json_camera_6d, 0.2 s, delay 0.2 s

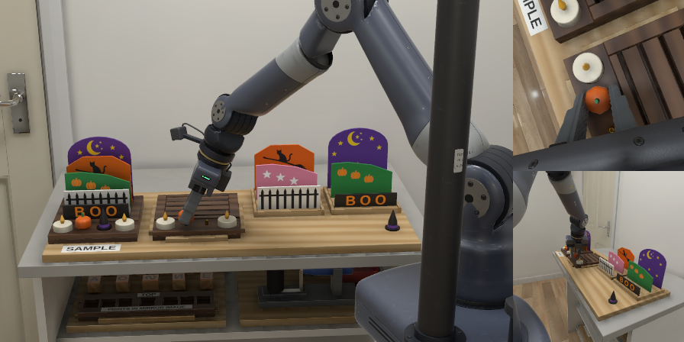R -135 83 1670, -42 85 33, 5 -34 94, 27. Camera 708, -1 -94 -34
{"arm": {"position": [-0.135, 0.083, 1.670], "rotation": [-0.906, -0.411, -0.104, 0.047, -0.341, 0.939], "gripper": 0.027}}

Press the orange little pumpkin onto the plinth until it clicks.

{"arm": {"position": [-0.135, 0.098, 1.674], "rotation": [-0.906, -0.411, -0.104, 0.047, -0.342, 0.939], "gripper": 0.000}}
